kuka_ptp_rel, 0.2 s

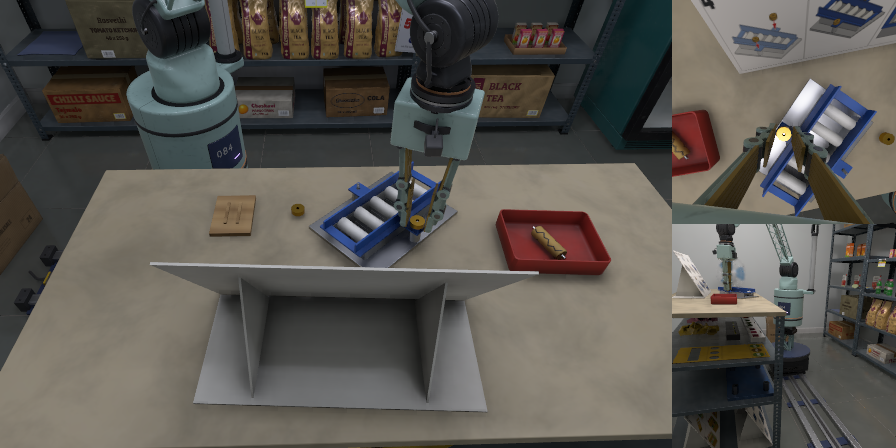R joints 12 35 98 0 47 66, 801 -160 922, 0 0 -100, -98 -22 0, 32. Torso joints 18. Base. Camera 997 -743 1495, -38 59 -71, 84 55 1

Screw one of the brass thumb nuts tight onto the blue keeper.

PTP_REL {A1 0.01, A2 0.01, A3 0.01, A4 0.05, A5 -0.06, A6 -17.59}
